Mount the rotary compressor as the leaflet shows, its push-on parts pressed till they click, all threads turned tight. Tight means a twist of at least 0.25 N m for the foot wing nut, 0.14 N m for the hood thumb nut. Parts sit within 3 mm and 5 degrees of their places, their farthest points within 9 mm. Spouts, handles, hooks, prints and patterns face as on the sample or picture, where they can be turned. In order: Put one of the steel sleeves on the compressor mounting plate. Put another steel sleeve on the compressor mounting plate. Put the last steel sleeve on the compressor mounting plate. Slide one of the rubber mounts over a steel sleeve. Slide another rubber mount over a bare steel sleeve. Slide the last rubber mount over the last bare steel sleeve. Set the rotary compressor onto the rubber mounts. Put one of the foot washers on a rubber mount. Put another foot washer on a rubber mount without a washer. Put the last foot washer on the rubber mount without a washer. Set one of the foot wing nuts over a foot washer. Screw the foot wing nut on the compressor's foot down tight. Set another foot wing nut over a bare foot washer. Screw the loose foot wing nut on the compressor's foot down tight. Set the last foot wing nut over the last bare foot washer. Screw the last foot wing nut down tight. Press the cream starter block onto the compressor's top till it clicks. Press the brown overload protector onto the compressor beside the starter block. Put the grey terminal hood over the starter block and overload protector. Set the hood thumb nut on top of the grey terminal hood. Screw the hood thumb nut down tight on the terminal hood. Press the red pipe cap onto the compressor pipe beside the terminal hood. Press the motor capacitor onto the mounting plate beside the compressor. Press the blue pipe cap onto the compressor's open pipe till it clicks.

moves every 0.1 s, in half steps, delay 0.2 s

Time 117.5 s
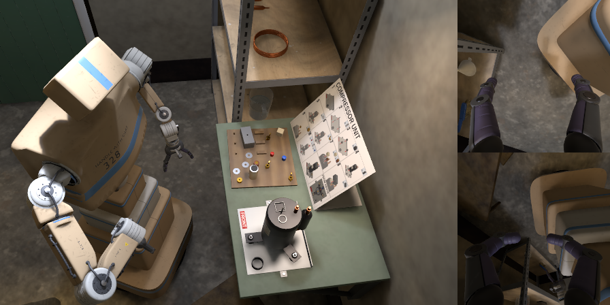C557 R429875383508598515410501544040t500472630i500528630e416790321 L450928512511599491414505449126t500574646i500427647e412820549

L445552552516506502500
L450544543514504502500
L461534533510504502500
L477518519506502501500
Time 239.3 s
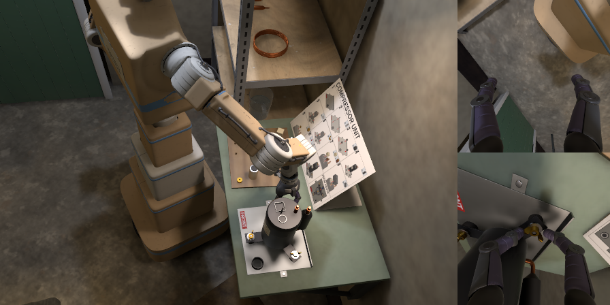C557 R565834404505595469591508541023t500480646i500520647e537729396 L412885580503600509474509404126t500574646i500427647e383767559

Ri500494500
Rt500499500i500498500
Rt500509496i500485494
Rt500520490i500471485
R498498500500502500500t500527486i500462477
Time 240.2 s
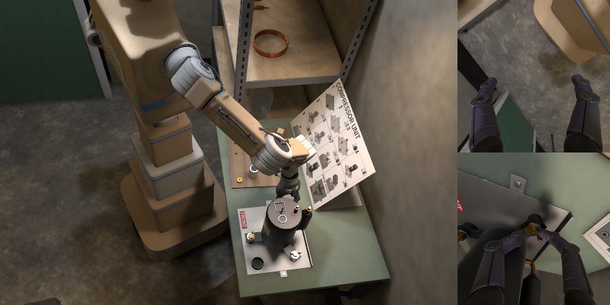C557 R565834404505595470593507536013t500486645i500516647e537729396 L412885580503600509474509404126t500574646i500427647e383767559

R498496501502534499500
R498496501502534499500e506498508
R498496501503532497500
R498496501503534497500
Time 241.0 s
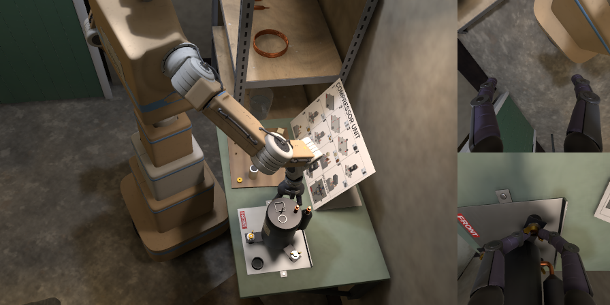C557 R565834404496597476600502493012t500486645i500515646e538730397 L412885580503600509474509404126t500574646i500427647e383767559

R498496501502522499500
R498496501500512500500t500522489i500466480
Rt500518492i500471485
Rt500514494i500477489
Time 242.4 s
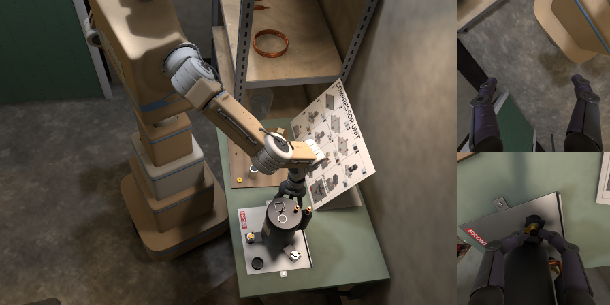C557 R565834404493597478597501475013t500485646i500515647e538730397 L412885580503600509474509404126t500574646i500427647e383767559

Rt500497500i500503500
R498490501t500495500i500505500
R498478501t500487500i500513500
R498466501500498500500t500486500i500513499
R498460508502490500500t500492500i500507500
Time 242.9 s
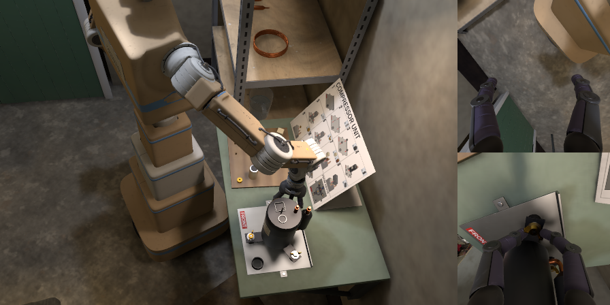C557 R565831404493597478597501475032t500475646i500524647e537729396 L412885580503600509474509404126t500574646i500427647e383767559

R497458520503478503500t500499500
R499468537504462507500i500499500
R499480553506448510500
R499492562507440512500
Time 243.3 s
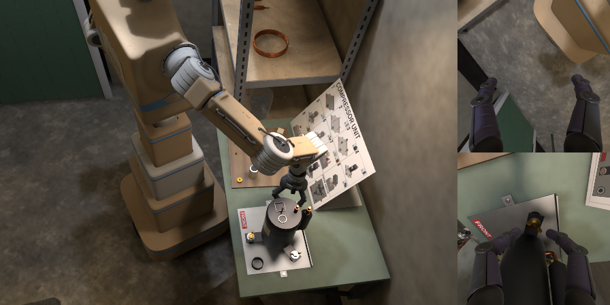C557 R566825408495598480599504491041t500471646i500529647e538725395 L412885579503600509474509404126t500574646i500427647e383767559

R498498564509434513500
R499500568510430511500
R499502570508432510500e520506536
R500502572508434508500e523504541
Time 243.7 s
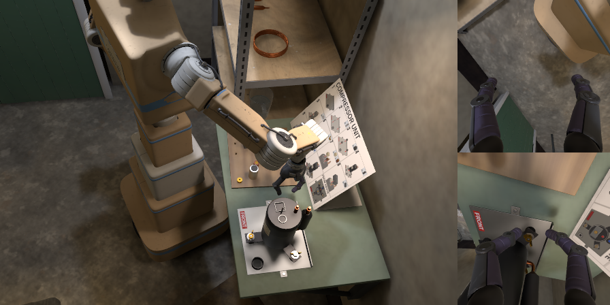C557 R566825424495599484589512544040t500471646i500528647e541727400 L412885580503600509474509404126t500574646i500427647e383767559

R500502574508432508500
R499502576508430508500
R499502576506430508500
R499502578506432508500
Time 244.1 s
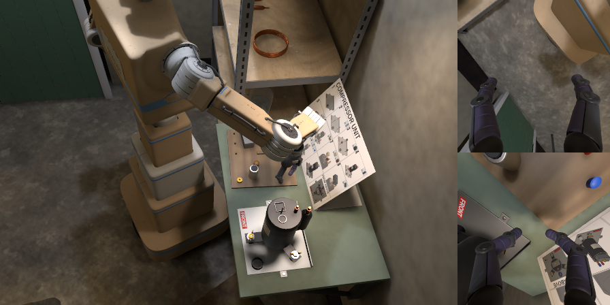C557 R566826440496599487556513582040t500471646i500528647e545729409 L412885580503600509474509404126t500574646i500427647e383767559

R499502578507432506500
R500502581509430506500
R501504577507432506500
R501504577507432504500
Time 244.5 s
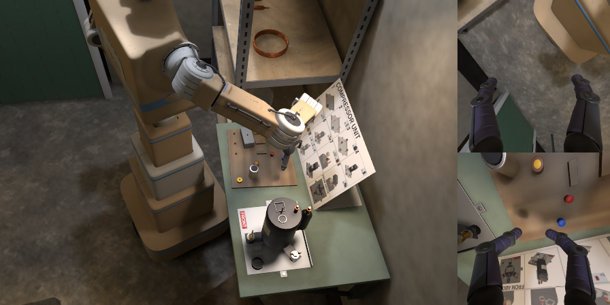C557 R567827455497599490514510598040t500471646i500528647e549730421 L412885580503600508474509404126t500574646i500427647e383767559

R499504576508432502500
R499504576508432502500
R499504576508430502500
R500506574506430501500
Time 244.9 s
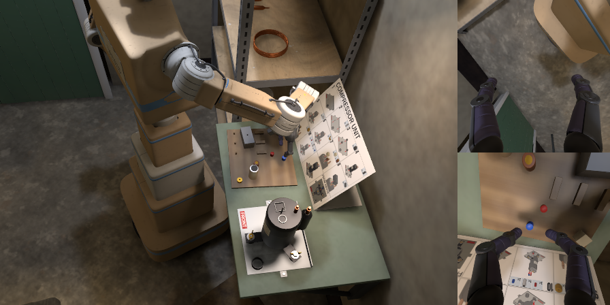C557 R567828471498600494464505593040t500471646i500528647e550731434 L412886580503600508474509404126t500574646i500427647e382767559

R500506572506432500500
R500506572506432500500
R501504568506438500500
R500504556504450499500
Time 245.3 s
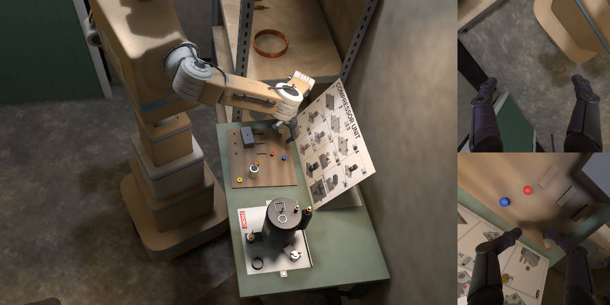C557 R568830487499600498423501564040t500471646i500528647e550731448 L412886580503600508474509404126t500574646i500427647e382767559

R500502541502462499500
R499500520502478499500
hold
R499498498
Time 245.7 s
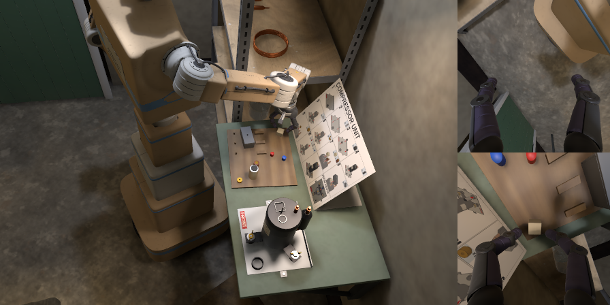C557 R568831497500600500408500540040t500471646i500528647e548731457 L412886580503600508474509404126t500574646i500427647e382767559

hold
hold
hold
hold
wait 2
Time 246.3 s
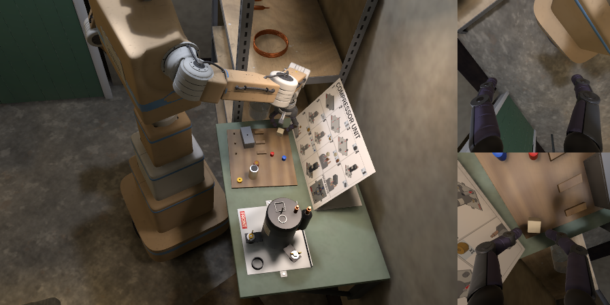C557 R568831496500600500408500540040t500471646i500528647e548731457 L412886580503600508474509404126t500574646i500427647e382767559

hold
R499498496
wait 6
R499512498
R499526498500502500500
R498526500
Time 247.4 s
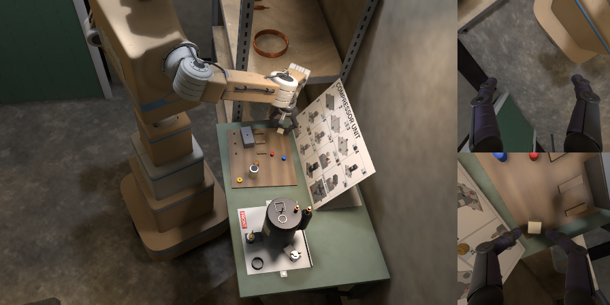C557 R568832496500600500408500540040t500471646i500528647e547732457 L412886580503600508474509404126t500574646i500427647e382767559

R496520499
R498510500
R499502498
hold
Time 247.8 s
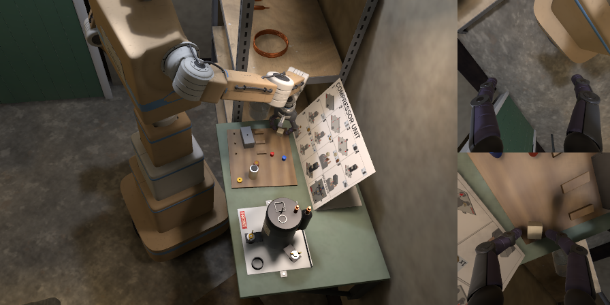C557 R568838496500600500409500540040t500471646i500528647e545735460 L412886580503600508474509404126t500574646i500427647e382767559

hold
Rt500505500i500495500
hold
Rt500505500i500495500
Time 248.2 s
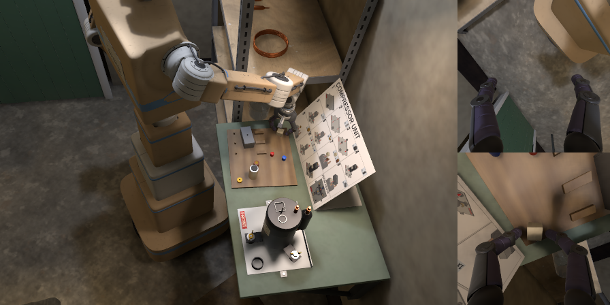C557 R568838496500600500409500540038t500473646i500527647e545735459 L412886580503600508474509404126t500574646i500427647e382767559

Rt500505500i500495500
Rt500505500i500495500
Rt500505500i500495500
Rt500505500i500495500
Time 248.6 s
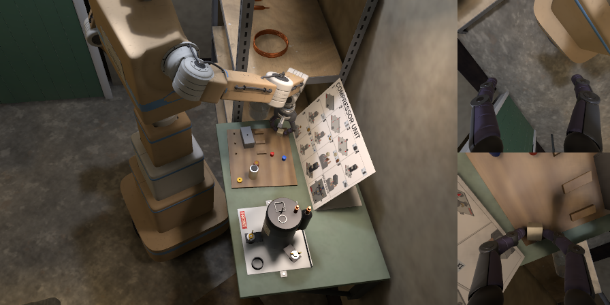C557 R568838496500600500409500540025t500480646i500521647e545735459 L412886580503600508474509404126t500574646i500427647e382767559

Rt500514494i500479491
Rt500528485i500459476
Rt500538475i500448459
Rt500536476
R498494500t500536476i500448459
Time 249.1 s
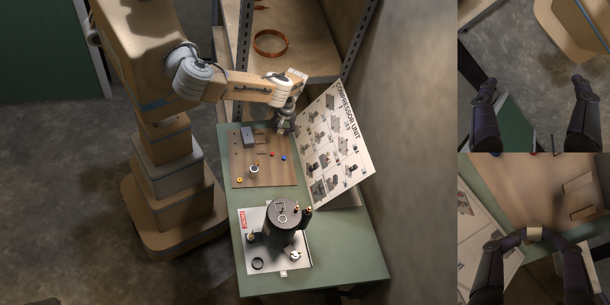C557 R568838496500600500409500540019t500483645i500519646e545735459 L412886580503600508474509404126t500574646i500427647e382767559

R498488500t500536477
R499484498i500447459
R499486498
R498490500
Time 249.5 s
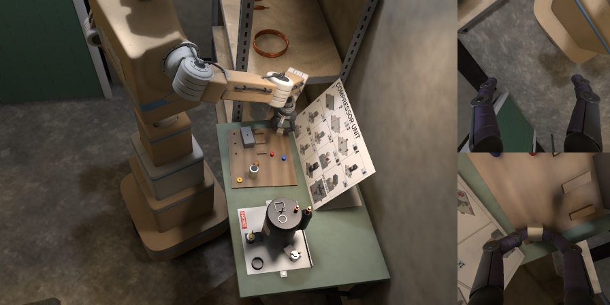C557 R568836496500600500409500540018t500484644i500519646e546734458 L412886580503600508474509404126t500574646i500427647e382767559

hold
hold
hold
R499494498 L500494500
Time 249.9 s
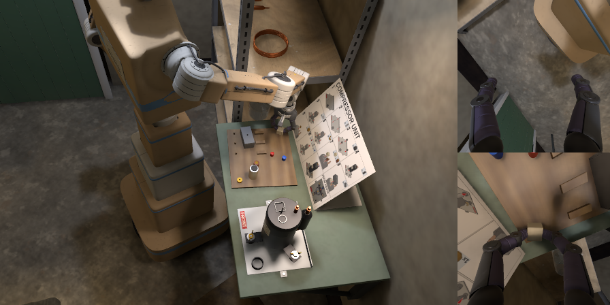C557 R568835496500600500409500540018t500484644i500519646e546733458 L412886580503600508474509404126t500574646i500427647e382767559

R499480498e499484504 L500482500e505486489
R499464498e496472501 L498466500e509470482
R499450498e496464499 L499452496e505458481
R499446498e499462496 L499446498e499456481
R497450497e499464498 L499450498e500458484
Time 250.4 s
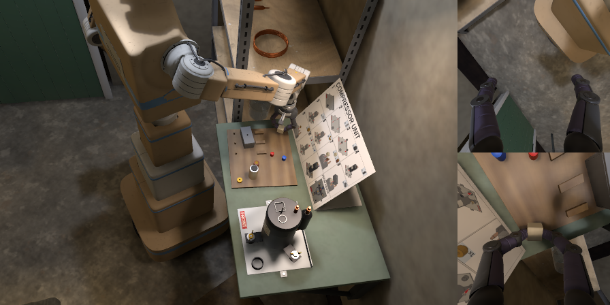C557 R568830496500600500409500540018t500484644i500519646e546728457 L412881580503600508474509404126t500574646i500427647e383761556

R498454500e496464499 L498454500e505458489
R498458500e495464503 L500458500e508460492
R498456500e495464503 L500458500e509460490
R496462499e493468504 L498462500e515462491
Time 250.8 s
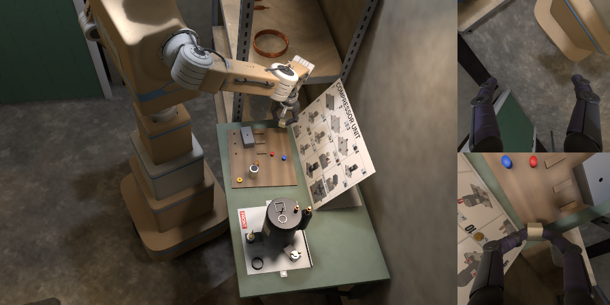C557 R568820496500600500409500540018t500484644i500519646e546720457 L412870580503600508474509404126t500574646i500427647e383752553

R497478497e490482506 L499478498e518476494
Le511492497
hold
hold
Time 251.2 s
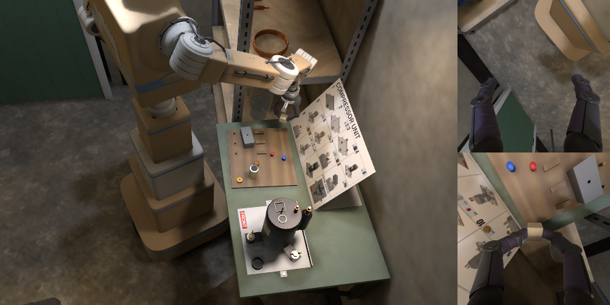C557 R568814496500600500409500540018t500484644i500519646e544716457 L411864580503600508474509404126t500574646i500427647e386747551

hold
hold
Rt500535478i500447458 B501502494
B502505480
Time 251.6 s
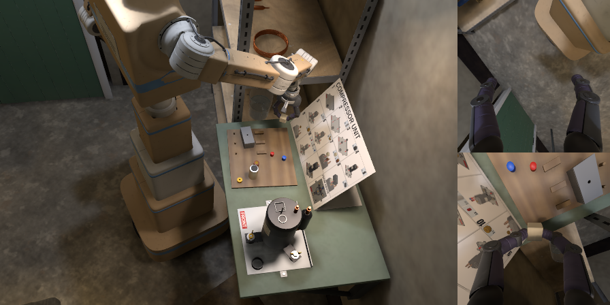C557 R568814496500600500409500540018t500484644i500519646e545716457 L412864580503600508474509404126t500574646i500427647e386747551

B503510463
B505514448
B506516441
B506516441
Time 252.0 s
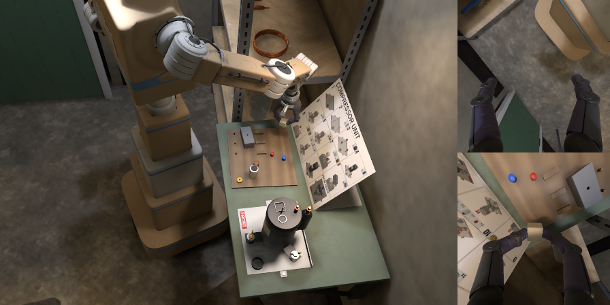C557 R567814488500600500413500549018t500484644i500519646e540716451 L419864586504600508465509407126t500574646i500427647e391747561

B505513450
B503509465
B501504484
hold
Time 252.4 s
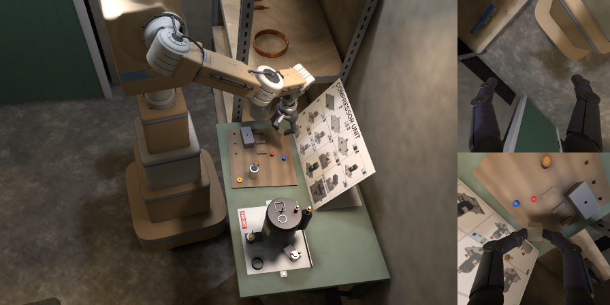C557 R564814477500600500421500561018t500484644i500519646e531716444 L432865596505600507452509413126t500574646i500427647e400747574

hold
hold
hold
hold
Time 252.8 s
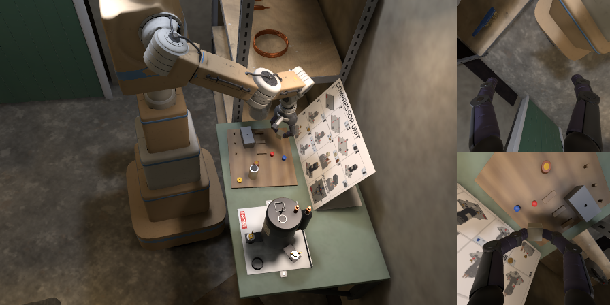C557 R563814476500600500421500562018t500484644i500519646e531716444 L432864595505600507451509413126t500574646i500427647e400747574

R495478478500494500500
R491458454500488500500
R490448427500482500500
R487448412500478500500
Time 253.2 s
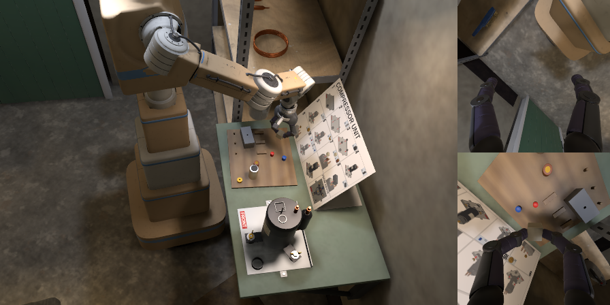C557 R563810472500600500419500558018t500484644i500519646e532714436 L432864596505600507451509413126t500574646i500427647e400747574

R487448406500476500500
R487450406500476502500
R487456406500476502500
R487458404500474500500
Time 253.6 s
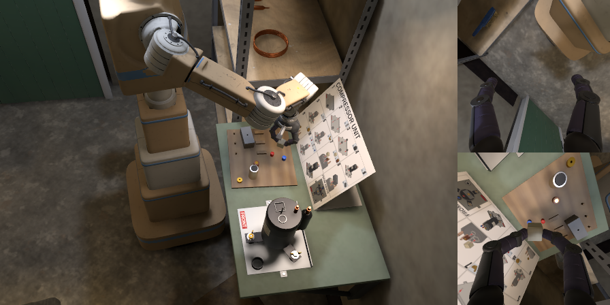C557 R560799450500600500409500542018t500484644i500519646e530707415 L432864595505600508451509413126t500574646i500427647e400747574

R486458401500474500500
R485460403500476502500
R485462403500476502500
R485462403500474500500
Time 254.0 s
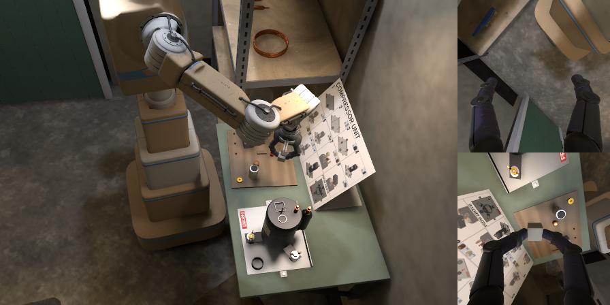C557 R558791431500600500404500526018t500484644i500519646e523700398 L432864595505600508451509413126t500574646i500427647e400747574

R488464402500474500500
R488466402500474500500
R487470406500476500500
R486472410498476500500
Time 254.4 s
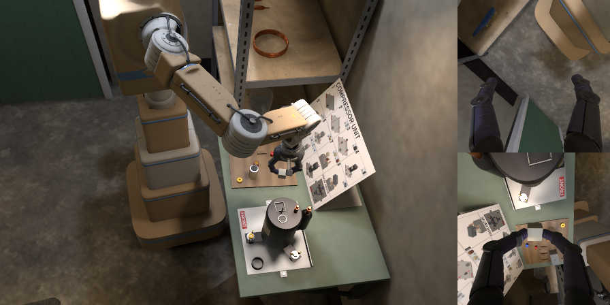C557 R556785410500600501400500508018t500484644i500519646e514693386 L432864595505600508451509413126t500574646i500427647e400747574

R489478421498478500500
R490484433500482500500
R491488446500486500500
R492492459498490500500
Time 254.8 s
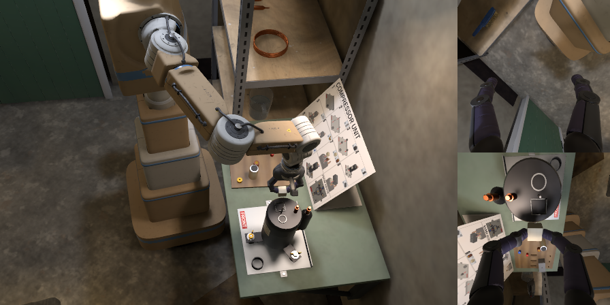C557 R553780391500600501400500491018t500484644i500519646e507690380 L432864595505600508451509413126t500574646i500427647e400747574

R495496478498494500500
hold
Rt500534479i500447457
hold
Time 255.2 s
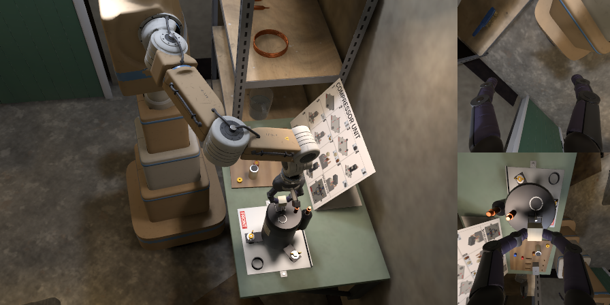C557 R553780387500600500401500487018t500484644i500519646e505689378 L432864595505600508451509413126t500574646i500427647e400747574

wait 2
R495496503
R495494505
R497494503
hold
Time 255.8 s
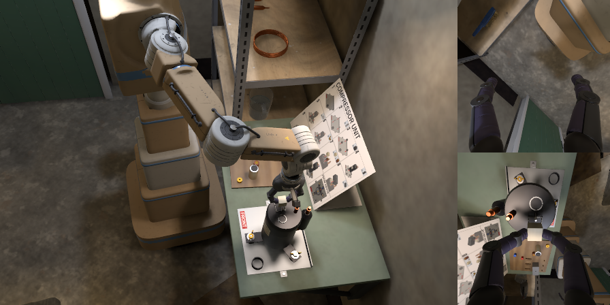C557 R553780387500600500401500487018t500484644i500519646e505689378 L432864595505600508451509413126t500574646i500427647e400747574

hold
hold
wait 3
R498510501497500503500
R496522499497500505500
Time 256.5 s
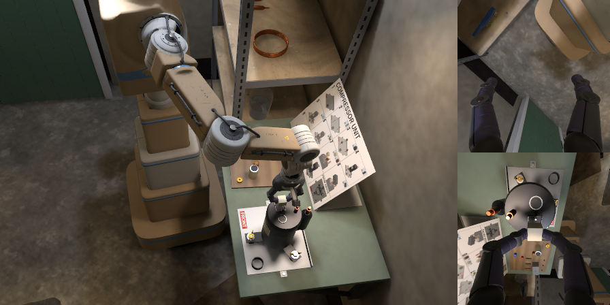C557 R553780387500600500401500487018t500484644i500519646e505689378 L432864595505600508451509413126t500574646i500427647e400747574

R498522500497500503500
R498514500498500501500
R496508501
R496506501
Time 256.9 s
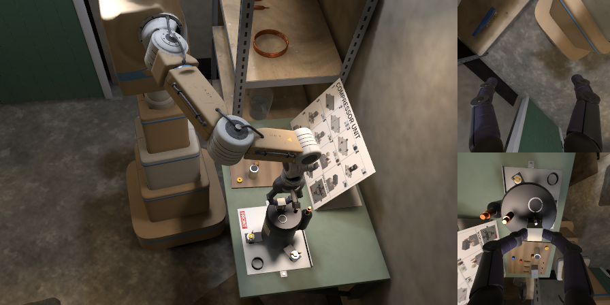C557 R553784387497600498401497487018t500484644i500519646e508691381 L432864595505600508451509413126t500574646i500427647e400747574

R498506501
R500504502
hold
hold
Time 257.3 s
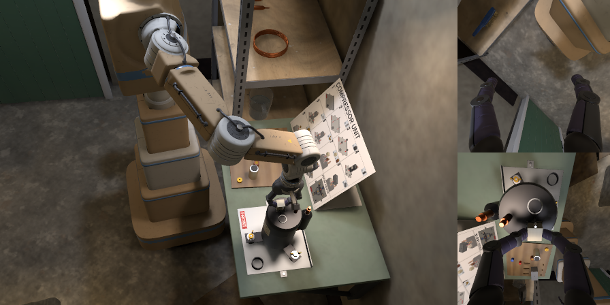C557 R553786387497600498401497487018t500484644i500519646e508692381 L432864595505600508451509413126t500574646i500427647e400747574

hold
R496502501
R496508501
R498510501
R497514503
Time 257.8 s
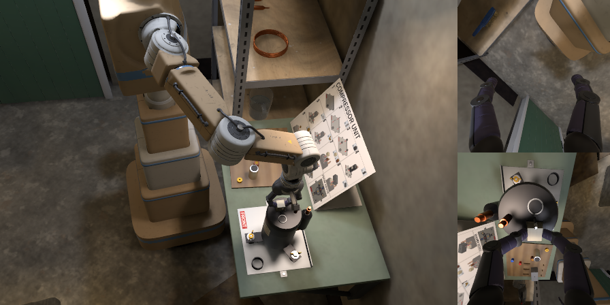C557 R553787387497600498401497487018t500484644i500519646e508692381 L432864595505600508451509413126t500574646i500427647e400747574

R498518501
R498522501t500536477i500448461
R497526503
R497530503
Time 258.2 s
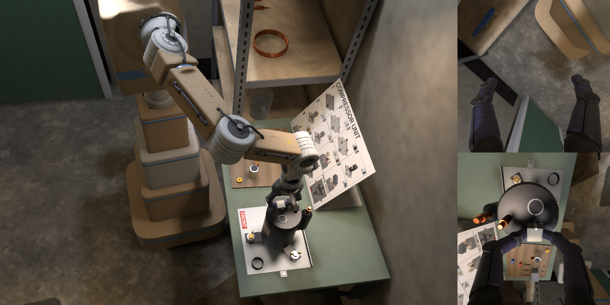C557 R553788387498600498401498487018t500484644i500519645e509693381 L432864595505600507451509413126t500574646i500427647e401747574

R495530503
R495530503
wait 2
R496518501
R496508501
R495500503
